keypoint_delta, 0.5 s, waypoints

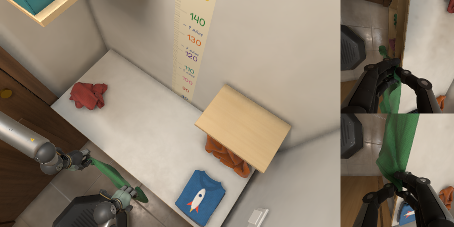R -175 1066 4, 21 94 26, 38 -33 87, 0, tips 0 -4 142, 23 2 144, 0 12 148, -23 1 144. L -395 1066 173, 21 94 26, 58 -33 74, 0, tips 0 5 142, 23 -3 144, 0 -13 147, -23 -3 144. Base. Camera 1176, 1 94 35, 100 -1 0

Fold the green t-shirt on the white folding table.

R509554511495502494497503494t500506497i500502501m500489496r500501499 L508555512498502494498501493t500493497i500500500m500511496r500500500 B501500500
